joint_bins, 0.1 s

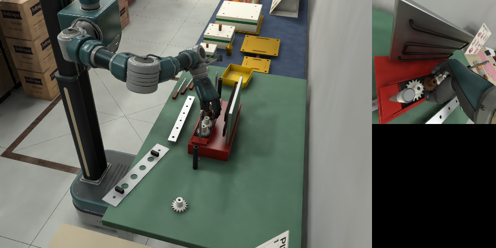R joints 94 28 -107 106 -121 97 -54, 542 -75 80, 0 -1 -100, 70 -71 0, 56, tips 15 11 124, 24 83 126, 6 82 126, -10 40 66, -22 39 60. Torso joints 642. Base. Camera 733 -1131 918, -20 74 -65, 96 27 1

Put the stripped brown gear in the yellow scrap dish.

128 128 128 128 128 128 128 128 128 128 128 128 127 128 128 127 128 128 128 128 128 128 128 128 128 128 128
